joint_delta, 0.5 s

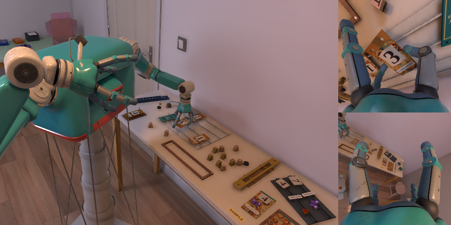R joints 33 72 23 122 -68 73 -80, 378 -285 620, 54 77 -34, 77 -61 -15, 126, tips 0 -73 123, 72 0 123, 0 72 123, -72 0 123. L joints -13 53 -3 113 50 -89 3, 267 468 72, 0 0 -100, -97 23 0, 52, tips 0 33 123, 91 0 113, 0 -33 123, -90 0 113. Torso joints 581. Base. Camera 728 -792 898, -35 79 -50, 90 43 5

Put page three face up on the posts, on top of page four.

R500500501500500500500500 L308374650626426459855486t500498499i500500500m500503499r500500500 B500500500
